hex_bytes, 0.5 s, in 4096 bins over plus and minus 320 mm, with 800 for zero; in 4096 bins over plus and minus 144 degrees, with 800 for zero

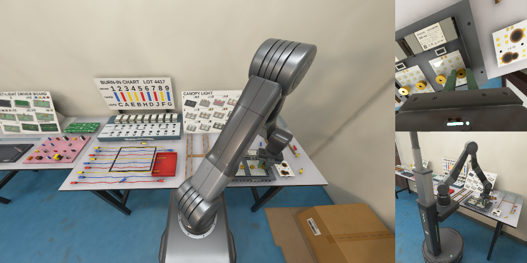R 357 649 379, 0 100 0, 97 0 -25, 22. Base. Head 0 45. Camera 709, 0 71 71, 100 0 0

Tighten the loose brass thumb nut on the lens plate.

80080080080180090CA94800800800800800
